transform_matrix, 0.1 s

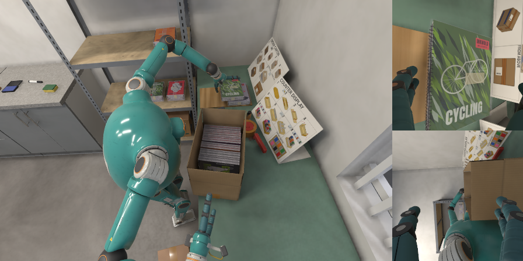R 153 -440 341, 59 81 0, 0 0 -100, 126, tips 0 -75 146, 12 74 146, -12 74 147. L 608 371 101, 52 16 -84, 83 -30 46, 126, tips 0 102 126, 12 -76 145, -12 -76 145. Base. Camera 89 -650 1015, 15 61 -78, 94 -34 -9
right matrix: 0.808 0.002 0.590 0.153 -0.590 0.005 0.808 -0.440 -0.001 -1.000 0.005 0.341; gripper: 0.126; thumb: 0.000 -0.075 0.146; index: 0.012 0.074 0.146; middle: -0.012 0.074 0.147
left matrix: 0.181 0.835 0.520 0.608 0.940 -0.303 0.159 0.371 0.290 0.460 -0.839 0.101; gripper: 0.126; thumb: 0.000 0.102 0.126; index: 0.012 -0.076 0.145; middle: -0.012 -0.076 0.145
base: 0.000 0.000 0.000

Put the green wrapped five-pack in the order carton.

right matrix: 0.807 0.001 0.590 0.153 -0.590 0.004 0.807 -0.440 -0.001 -1.000 0.004 0.341; index: 0.012 0.074 0.147
left matrix: 0.185 0.798 0.574 0.598 0.955 -0.283 0.085 0.373 0.230 0.533 -0.814 0.097; index: 0.012 -0.064 0.147; middle: -0.012 -0.064 0.147
